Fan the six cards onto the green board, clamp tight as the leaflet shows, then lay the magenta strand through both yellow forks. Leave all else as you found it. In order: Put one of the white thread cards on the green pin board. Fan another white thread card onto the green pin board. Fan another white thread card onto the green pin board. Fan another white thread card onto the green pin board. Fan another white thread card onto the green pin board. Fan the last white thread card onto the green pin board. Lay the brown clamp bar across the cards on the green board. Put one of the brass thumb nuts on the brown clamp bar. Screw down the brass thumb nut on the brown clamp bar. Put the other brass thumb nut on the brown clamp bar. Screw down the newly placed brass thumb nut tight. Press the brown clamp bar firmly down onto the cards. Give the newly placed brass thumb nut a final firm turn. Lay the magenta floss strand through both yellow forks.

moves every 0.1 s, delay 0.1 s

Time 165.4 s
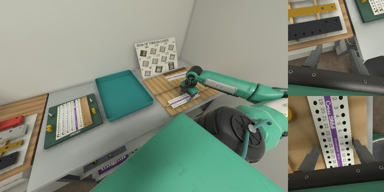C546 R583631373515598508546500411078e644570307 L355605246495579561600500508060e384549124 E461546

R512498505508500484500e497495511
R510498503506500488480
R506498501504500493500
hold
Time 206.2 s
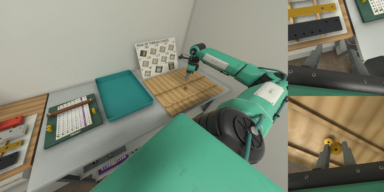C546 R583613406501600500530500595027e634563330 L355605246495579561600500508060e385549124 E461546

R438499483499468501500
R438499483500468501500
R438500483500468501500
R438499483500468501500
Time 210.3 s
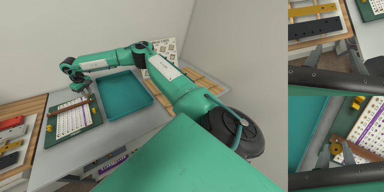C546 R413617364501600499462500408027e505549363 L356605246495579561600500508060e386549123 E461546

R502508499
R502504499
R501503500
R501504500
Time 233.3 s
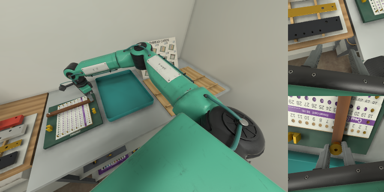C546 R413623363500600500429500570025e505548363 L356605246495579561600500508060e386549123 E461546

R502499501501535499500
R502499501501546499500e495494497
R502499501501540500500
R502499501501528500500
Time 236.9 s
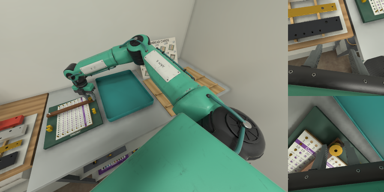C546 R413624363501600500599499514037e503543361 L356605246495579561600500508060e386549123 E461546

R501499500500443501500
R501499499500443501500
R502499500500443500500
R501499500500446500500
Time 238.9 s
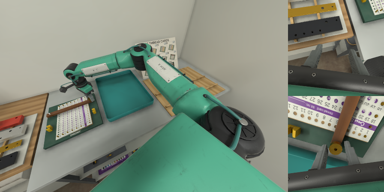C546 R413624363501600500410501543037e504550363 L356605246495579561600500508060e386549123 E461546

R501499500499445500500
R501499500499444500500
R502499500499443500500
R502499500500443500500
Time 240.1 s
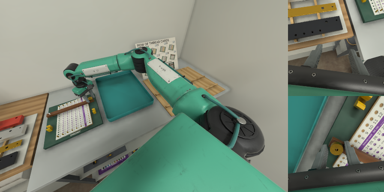C546 R413624363501600500462501408037e505553364 L356605246495579561600500508060e386549123 E461546

R502499499500547500500
R502499500501556500500
R502499501501557500500
R502499501501556500500e497494498
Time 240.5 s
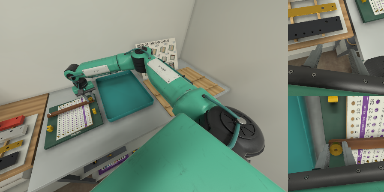C546 R413625363501600500409501458027e505553364 L356606246495579561600500508060e386549123 E461546

R502499501501557500500
R502499501501557500500
R502499501501554500500
R502499501501541500500
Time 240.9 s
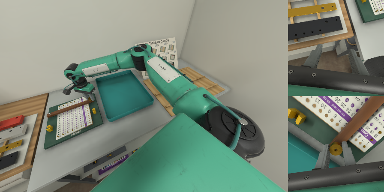C546 R413624363500600500408500538027e505550363 L356605246495579561600500508060e386549123 E461546

R502499501500527500500
R502499501500521500500
R502499501501519500500
R502499501501518499500
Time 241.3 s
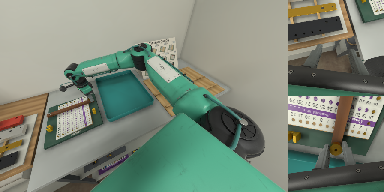C546 R413624363500600500427500568027e505550363 L356605246495579561600500508060e386549123 E461546

R502499501500521500500
R502499501500535500500
R502499501501548500500e495493497
R502499501501555500500
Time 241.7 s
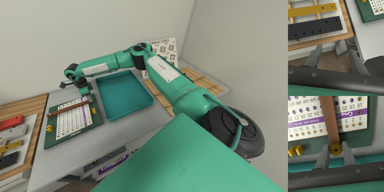C546 R413624363500600500468500595027e504548363 L356605246495579561600500508060e386549123 E461546

R502499501501554500500
R501499500500498500500
hold
hold
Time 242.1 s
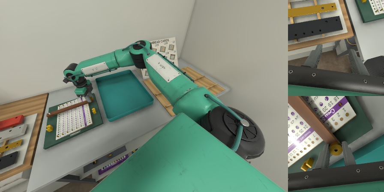C546 R413624363500600500487500599027e504547363 L356605246495579561600500508060e386549123 E461546

hold
hold
R501499500500513500500
R501499500500527500500
R501499500500532500500
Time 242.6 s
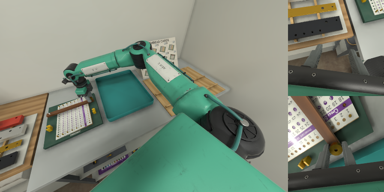C546 R413624363500600500499500600027e504547362 L356605246495579561600500508060e386549123 E461546

R501499500500530500500
R501499500500519500500
hold
hold
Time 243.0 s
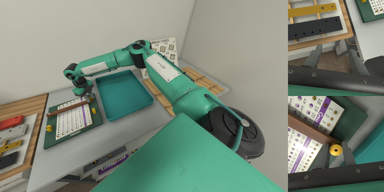C546 R413624363500600500533500594027e503546362 L356605246495579561600500508060e386549123 E461546

hold
R501499500500510500500e498497498
R501499500500518500500
R501499500500514500500
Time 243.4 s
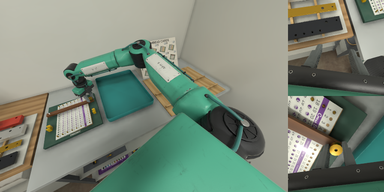C546 R413624363500600500542500591027e503545362 L356605246495579561600500508060e386549123 E461546

hold
hold
R501498500500500500510
R501497500500496500500
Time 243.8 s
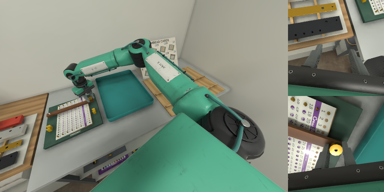C546 R413624363500600500550500587027e503545362 L356605246495579561600500508060e386549123 E461546

R502497500500477500500
R502498500500456501500
R502499500500445501500
R502499500500443500500
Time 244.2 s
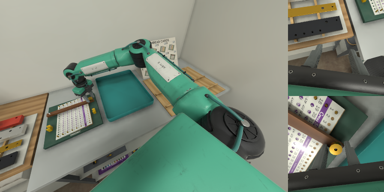C546 R413623363499600500509500600037e504547363 L356605246495579561600500508060e386549123 E461546

R501500499500443500500
R500499500500448500500e498504499
R501499500500467500500
R501499499500487500500
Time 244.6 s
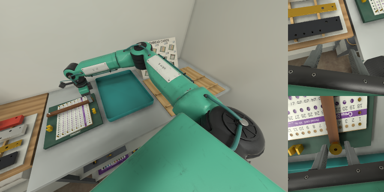C546 R413623363500600500437500577037e504548363 L356605246495579561600500508060e386549123 E461546

hold
R502499500500500500478
hold
hold
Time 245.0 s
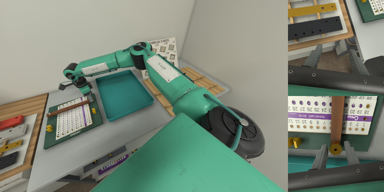C546 R413623363500600500432500574027e504548363 L356605246495579561600500508060e386549123 E461546

hold
hold
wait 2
R501499500500518500500
R501499500500535500500
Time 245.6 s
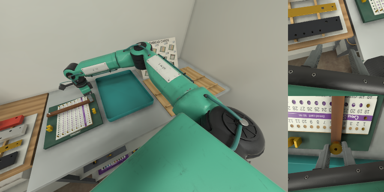C546 R413623363500600500440500580026e504548363 L356605246495579561600500508060e386549123 E461546

R501499500500542500500
R501499500500542500500
R501499500500542500500
R500499500500542500500e497494497
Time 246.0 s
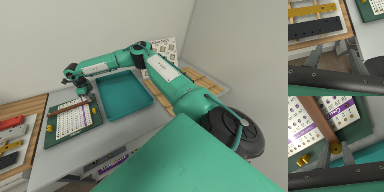C546 R413623363500600500498500600025e504547363 L356605246495579561600500508060e386549123 E461546

R500499500501543500500
R501499501501543500500
R501499501501542500500
R501499501501542500500
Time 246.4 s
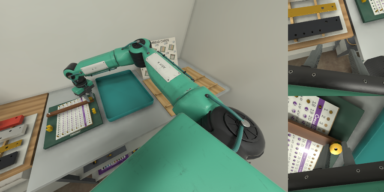C546 R413623363500600500557500582025e503544362 L356605246495579561600500508060e386549123 E461546

R501499501501543500500
R501499501501541500500
R501499500500484500500
hold
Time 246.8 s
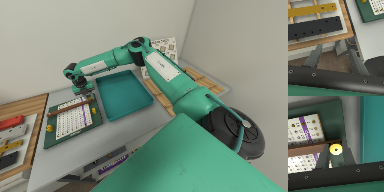C546 R413623363500600500579500561026e503544362 L356605246496579561600500508060e386549123 E461546

R502499499
hold
hold
R502499499500509500500
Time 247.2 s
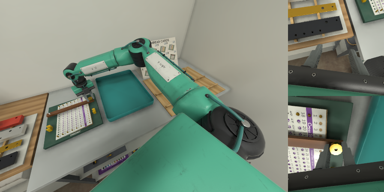C546 R413623363500600500570500571025e503544362 L356605246495579561600500508060e386549123 E461546

R502499499500519500500
R502499499500524500500
R502499499500523500500
R502499500500515500500
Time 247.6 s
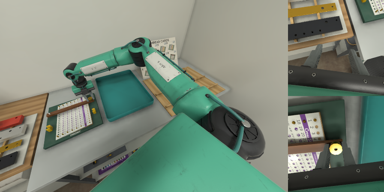C546 R413623363500600500587500549026e503544362 L356605246495579561600500508060e386549123 E461546

hold
hold
R501499501500515500500
R501499501500526500500
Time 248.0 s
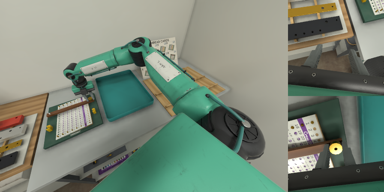C546 R413623363500600500593500538027e503543362 L356605246495579561600500508060e386549123 E461546

R502499500500520500500e497497498
hold
hold
hold
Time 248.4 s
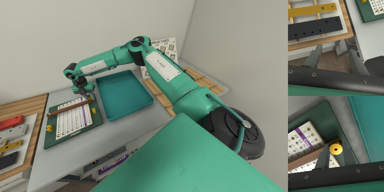C546 R413623363500600500598500521027e503542361 L356605246495579561600500508060e386549123 E461546

R502499500501500500515
hold
R501499500500500500500
hold
R503491500
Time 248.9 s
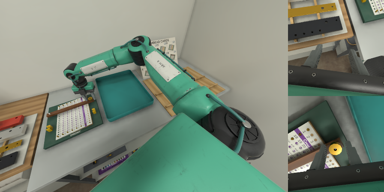C546 R413623363500600500598500520042e503542361 L356605246495579561600500508060e386549123 E461546

R508476500
R523470504500497500500
R545480509500492500500
R560491513500490500500
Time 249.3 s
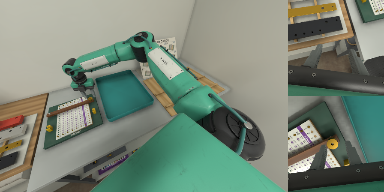C546 R420615364500600500597500524042e514536365 L356605246496579561600500508060e386549123 E461546

R566497514499489500500e560490517
R566499513499489500500e561495514
R567499512500489500500e563499511
R567500513500489500500e563501507
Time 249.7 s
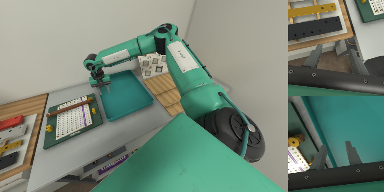C546 R446613370499600500592500539042e540533371 L356605246496579561600500508060e386549123 E461546

R567499514499489500500e563502502
R567500513499489499500
R567499513500488499500
R566499513500488499500
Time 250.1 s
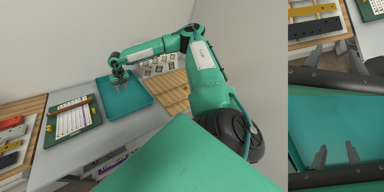C546 R474613375499600500585501553042e568535371 L356605246496579561600500508060e385549123 E461546

R566500514500489500500
R567500514500489500500e562513481
R566499513500489499500e560513477
R566499513500489499500e557520474
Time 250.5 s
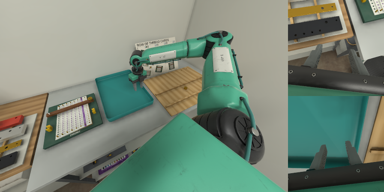C546 R502613381499600500574501567042e595541363 L355605246495579561600500508060e385549123 E461546

R566500514500489499500e556523470
R566500514500489500500e551525467
R565499513500489500500
R566499514500489499500
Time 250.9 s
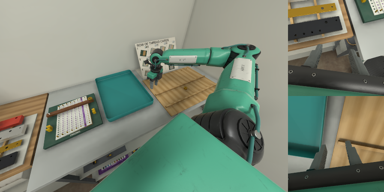C546 R530614387499600500562501578042e618552348 L355605246495579561600500508060e385549123 E461546

R566499514500489499500
R566499514500489499500
R566499514500490499500e525526466
R566500514500490499500e520525469
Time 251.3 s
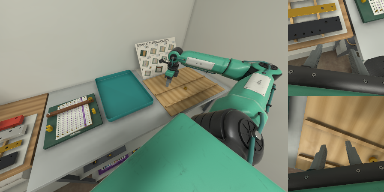C546 R558614393499600500549501587042e632564333 L355605246495579561600500508060e385549123 E461546

R566499514500489499500e515522473
R560501513500489499500e511516478
R550505511501491499500e509511481
R536510508501494499500e505508488
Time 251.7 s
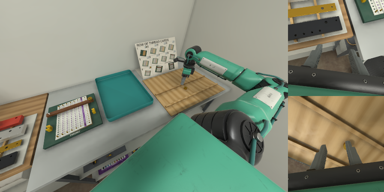C546 R584614398499600499535501594042e637572322 L355605246495579561600500508060e384549124 E461546

R520516505e502503495
R508516502
R502508500500500500500
hold
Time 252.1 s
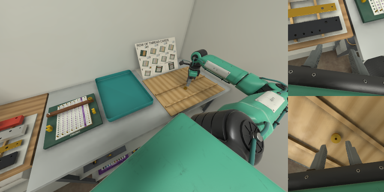C546 R591621400500600499531501595042e638573320 L355605246495579561600500508060e384549124 E461546

hold
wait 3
R499499499
hold
hold
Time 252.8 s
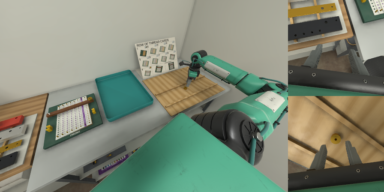C546 R591621400500600499531501595042e638573320 L355605246495579561600500508060e385549124 E461546

hold
R500509499
R500518499
R500520499501500500500
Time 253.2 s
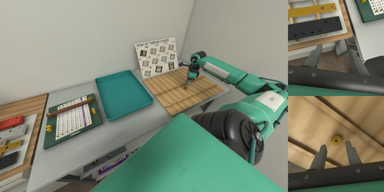C546 R591625400500600499531501595042e638572320 L355605246495579561600500508060e385549124 E461546

R500517499
R500514499
R500512499e499502501
R500507499e499503501
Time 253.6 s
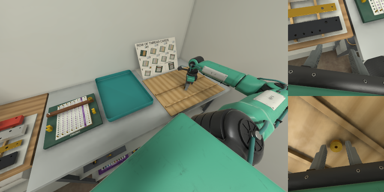C546 R591632400500600500531500595042e638572320 L355605246495579561600500508060e385549124 E461546

hold
hold
R500499499500500500474
hold
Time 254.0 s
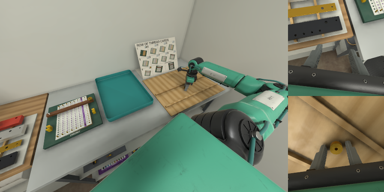C546 R591632400500600500531500595041e638572320 L355605246495579561600500508060e385549124 E461546

hold
R501499499
hold
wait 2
R500482499
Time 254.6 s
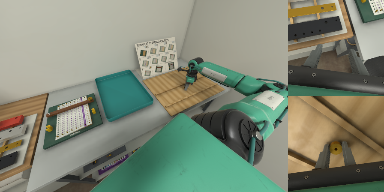C546 R591632400500600500531500595027e638572320 L355605246495579561600500508060e385549124 E461546

R500465499
R498454499e499500502
R492454498500498499500e496499508
R474465495500490499500e493493515
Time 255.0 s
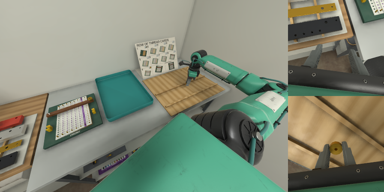C546 R589615399500600500530500595027e638572321 L355605246495579561600500508060e384549124 E461546

R455479491500481500500e490487521
R441490489500475500500e487482526
R437497488500474500500e483479530
R436500487499474501500
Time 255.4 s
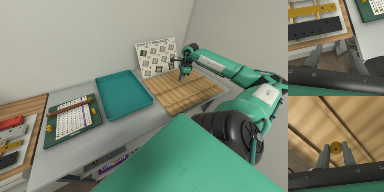C546 R567610396501600501498499600027e633565331 L355605246495579561600500508060e385549124 E461546

R435500486499474501500
R435499486500474501500
R436499487500474501500
R436500487500474501500
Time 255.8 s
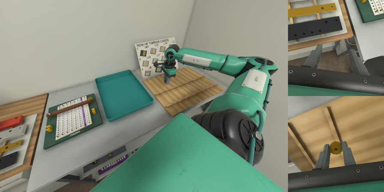C546 R539610390501600500461500592027e621554346 L355605246495579561600500508060e385549123 E461546

R435500488500474501500e454470536
R435499488499474501500
R436498488500474501500
R435500487500474501500
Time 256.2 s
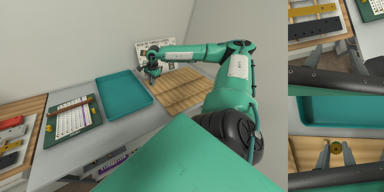C546 R511610386501600500429500570027e600542361 L355605246495579561600500508060e385549123 E461546

R435500488500474501500
R435499488500474501500e437484521
R435499488500474501500e436487517
R435499488500474501500e435491513
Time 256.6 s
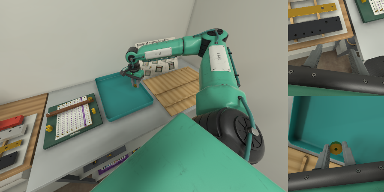C546 R484610380501600500408501538027e574536370 L355605246495579561600500508060e385549123 E461546

R435500488500474501500e435495509
R436499489500473501500
R435499489500473501500
R436499489500474501500
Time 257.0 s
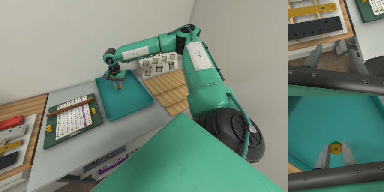C546 R456610376501600500400501500027e547535372 L356605246495579561600500508060e385549123 E461546

R436500488500474501500
R436499489500474501500e437507489
R436499489501474501500e436507484
R438499490501475501500e439509480
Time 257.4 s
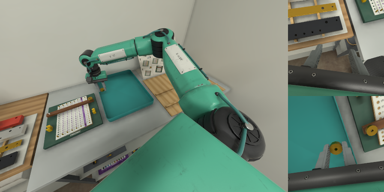C546 R428610370501600500408501462027e520538368 L356605246495579561600500508060e386549123 E461546

R444501490500477501500
R459504494500483501500
R476509497501490501500
R490506500
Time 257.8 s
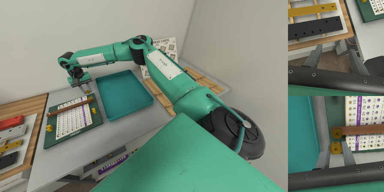C546 R410612367501600500420500440027e502542361 L356605246496579561600500508060e386549123 E461546

R498502500500499501500
hold
hold
hold
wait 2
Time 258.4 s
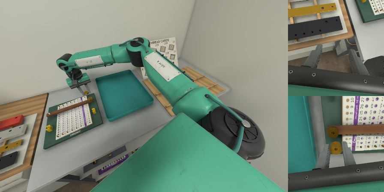C546 R409613367500600500421500439027e501543360 L356605246495579561600500508060e386549123 E461546

R503499501
hold
hold
hold
B500501501
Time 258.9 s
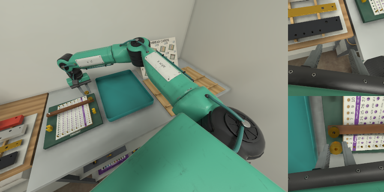C546 R409613368500600500421500439027e501543361 L356605246495579561600500508060e386549123 E461546

B502509507
B505523518
B508538530
R496499496 B510547538
